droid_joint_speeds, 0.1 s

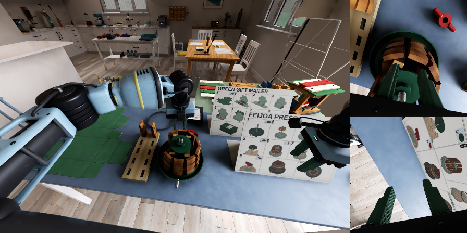R joints 123 74 -96 118 -87 91 -34, 419 -375 220, 0 -1 -100, 98 -22 0, 48. L joints 114 13 -89 78 -90 90 75, 544 33 198, 0 -1 -100, 18 -98 1, 32. Torso joints 431. Base. Camera 184 10 587, 73 9 -67, 12 -99 0

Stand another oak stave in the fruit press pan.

[0.00, -0.02, 0.00, -0.01, 0.00, 0.00, 0.01, 0.57, -0.09, 0.48, -0.05, -0.15, -0.01, -0.10, -1.00, 0.71, 0.001, 0.000, 0.000, 0.00]
